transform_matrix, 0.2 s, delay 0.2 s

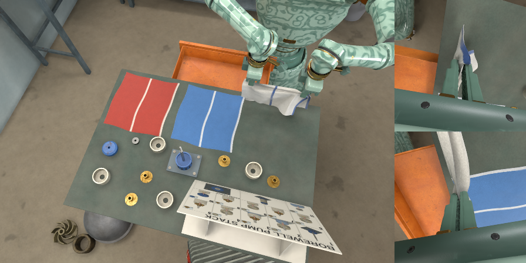R 559 -145 972, 0 0 -100, 100 1 0, 2. L 565 45 970, 1 -1 -100, 100 0 0, 7. Base. Camera 1151 -176 1821, -38 -13 -92, -24 97 -3
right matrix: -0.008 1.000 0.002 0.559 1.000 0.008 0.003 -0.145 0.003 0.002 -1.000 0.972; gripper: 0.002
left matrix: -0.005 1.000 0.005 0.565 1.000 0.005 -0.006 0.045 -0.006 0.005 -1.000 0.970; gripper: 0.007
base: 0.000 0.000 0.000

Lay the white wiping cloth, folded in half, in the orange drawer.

right matrix: -0.007 1.000 -0.006 0.524 1.000 0.007 -0.002 -0.197 -0.002 -0.006 -1.000 0.969
left matrix: -0.010 1.000 -0.005 0.529 1.000 0.010 -0.003 -0.005 -0.003 -0.005 -1.000 0.966; gripper: 0.004
